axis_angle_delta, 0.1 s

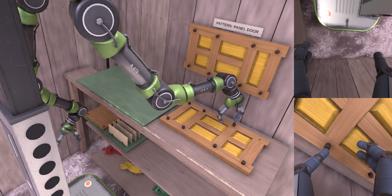R 663 -490 921, 2 -1 -100, -70 71 -2, 57, tips 0 -38 145, 12 37 146, -12 37 147. L 109 220 619, -17 0 -98, -98 0 17, 126, tips 0 75 145, 12 -74 147, -12 -74 147. Base. Camera -258 -734 1574, 63 56 -54, 68 -73 5

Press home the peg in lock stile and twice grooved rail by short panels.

right position: -0.1 0.1 -0.3; rotation: 0.11 0.97 0.23 0.1; gripper: 5.8; thumb: 0.0 -0.1 0.0; index: 0.0 0.1 0.0; middle: 0.0 0.1 0.0
left position: 0.0 0.0 0.0; rotation: -0.94 -0.34 0.04 0.1
base: 0.0 0.0 0.0
